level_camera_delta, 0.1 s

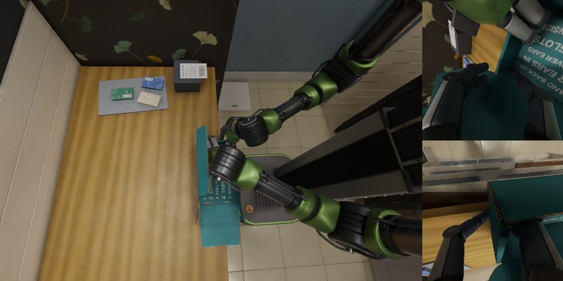R 96 795 264, -28 94 -19, 12 -16 -98, 7, tips 0 -12 143, 12 12 145, -12 12 146. L 36 697 231, -22 67 71, 17 74 -65, 42, tips 0 44 149, 12 -15 147, -12 -16 147. Base. Camera 1675, 6 94 33, 100 -7 0

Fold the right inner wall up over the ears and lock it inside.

R500498500500500501501t500500500i500501500m500500499 L519501439484508501501t500511497i500502499m500502499 B500500500
